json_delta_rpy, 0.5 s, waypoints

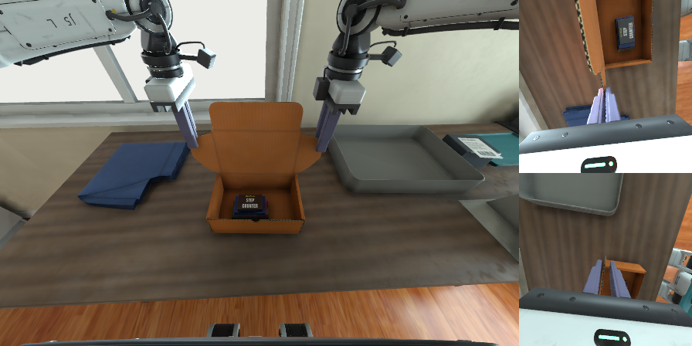R 517 -161 996, 1 0 -100, -100 1 -1, 19. L 522 175 998, 1 0 -100, -100 1 -1, 4. Base. Head 0 47. Camera 150 0 1277, 68 0 -73, 0 -100 0

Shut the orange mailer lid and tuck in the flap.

{"right": {"position": {"x": -28.1, "y": 6.8, "z": -0.4}, "rotation": {"roll": 0.8, "pitch": -1.1, "yaw": -26.0}, "grip": 0.00}, "left": {"position": {"x": -4.5, "y": -0.1, "z": 1.0}, "rotation": {"roll": 0.0, "pitch": -1.4, "yaw": 0.0}, "grip": 0.01}, "head": {"pan": -0.1, "tilt": -0.2}}
